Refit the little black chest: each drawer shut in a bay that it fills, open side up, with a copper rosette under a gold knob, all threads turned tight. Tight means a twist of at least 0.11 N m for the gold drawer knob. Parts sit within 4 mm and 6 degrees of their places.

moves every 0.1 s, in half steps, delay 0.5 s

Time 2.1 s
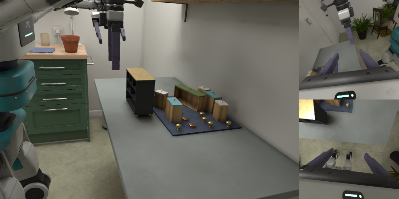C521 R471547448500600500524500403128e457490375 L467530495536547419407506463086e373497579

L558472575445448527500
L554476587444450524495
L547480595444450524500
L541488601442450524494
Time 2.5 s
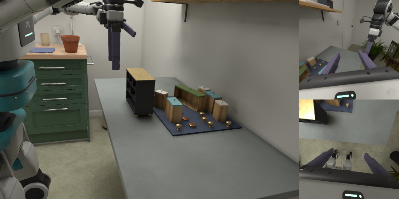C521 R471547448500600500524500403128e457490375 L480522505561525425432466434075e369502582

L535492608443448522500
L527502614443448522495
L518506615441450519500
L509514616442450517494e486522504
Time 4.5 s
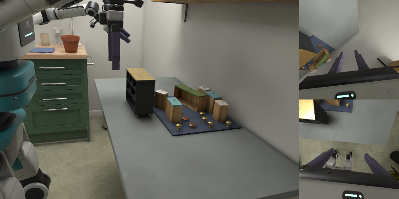C521 R471547448500600500524500403128e457490375 L467545604563564543480459589044e351516584

L421496458464470522500
L441492467474480517500
L465494478484490512500
hold
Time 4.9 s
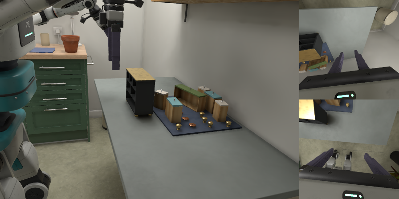C521 R471547448500600500524500403128e457490375 L442551598534590528450492586044e349517584

hold
hold
L500500500
R500506500 L500504500
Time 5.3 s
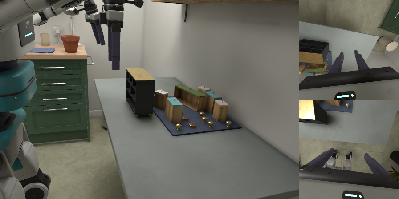C521 R471547448500600500524500403128e457490375 L431550591521596516439501580044e348517584

R500520500e500518500 L500518500e500518500
R500536500e500536500 L500536500e500536500
R500546500e500544500 L502548501e500544500
R500550500e503546499 L502550501e498544499
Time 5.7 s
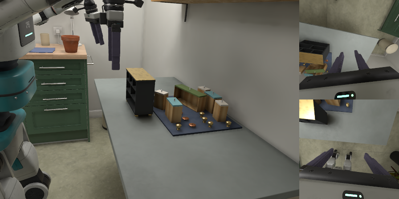C521 R471547448500600500524500403128e457490375 L431550591521597515439500580044e349517584

R500544500e500542500 L500542500e498540499
R500536500e500540500 L500538500e500540500
R500528500e497536501 L500530500e504538501
R502516501e497522501 Le504524499
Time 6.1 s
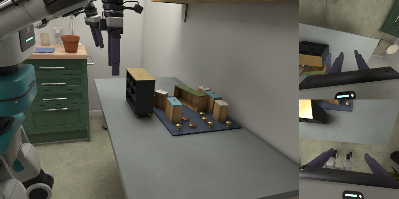C521 R471554448500600500524500403128e457497375 L431558591520597515439500580044e348523584

L500502500
hold
hold
hold
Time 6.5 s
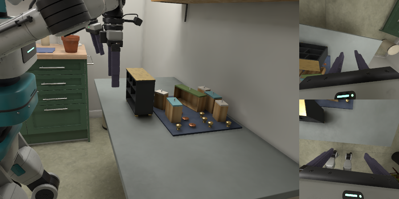C521 R471563448500600500524500403128e457506375 L431567591520597515439500580044e348532584

hold
B502500495
B507500484
B514500470
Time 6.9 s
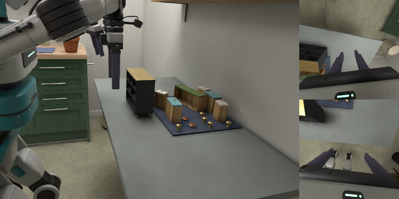C521 R471563448500600500524500403128e457507375 L431567591521597515439500580044e349533584

R503502499 L505500497 B520499458
L505500497 B524499448
R501500496 B528498439
L502500501 B531498432
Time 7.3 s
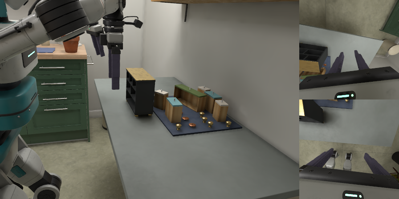C521 R473563445500600500521500402128e457507373 L437567589521597515442501582044e353533585

R501502498 L503500499 B533498429
B533498427
B533498428
B531498432
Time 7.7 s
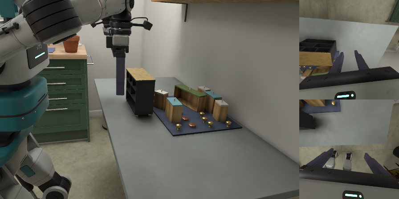C521 R481563430500600500506500400128e454507360 L467567578523597511455500589044e385533586

B528498438
B525498446
B520499455
L499500502 B515500467
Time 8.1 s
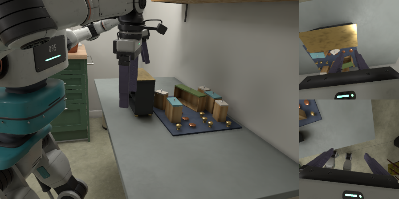C521 R490563405500600500484500401128e447507344 L509567553525597506476500597044e431533579

R499498502 B509500480
L497500503
R499500504 L497500503
hold
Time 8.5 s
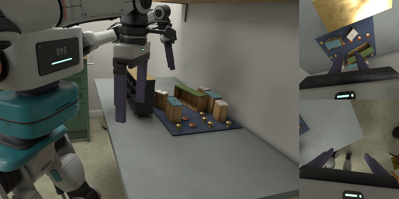C521 R492564385500600500467500406128e440507332 L536567528525597502493500600044e464533567

hold
R503500499
hold
hold
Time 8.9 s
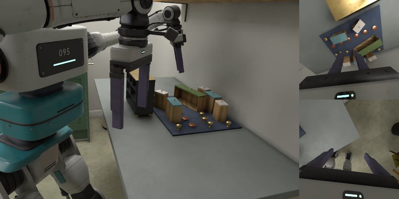C521 R492563382500600500464500407128e438507330 L541567522526597501496500600044e470533564

L499502502
L498516514501504503500
L495534530502508507500
L492558552502512513500
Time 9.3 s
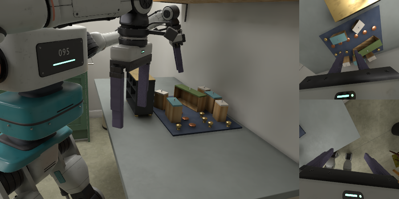C521 R492563382500600500464500407128e438507330 L541567523526597501496500600044e470533564

L489576568503516516500
L486586577503518518500
L485592581502520520500
L488596576501520517500
L489600568501516515500
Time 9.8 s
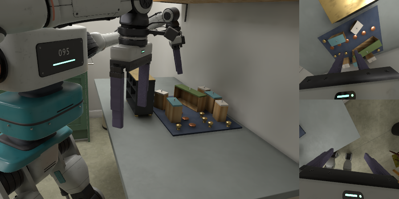C521 R492563382500600500464500407128e438507330 L540574529520598501502499600044e467536565

L492600552501512511500
L496594532503508505500
L498570514501504503500
L499542504
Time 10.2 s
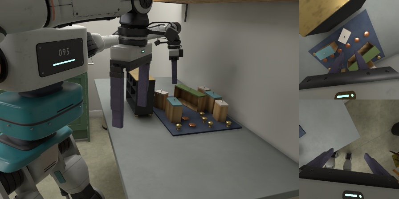C521 R492563382500600500464500407128e438507330 L537592545508600500515499599044e462541568

L500520500
L500508500
L500504500
hold
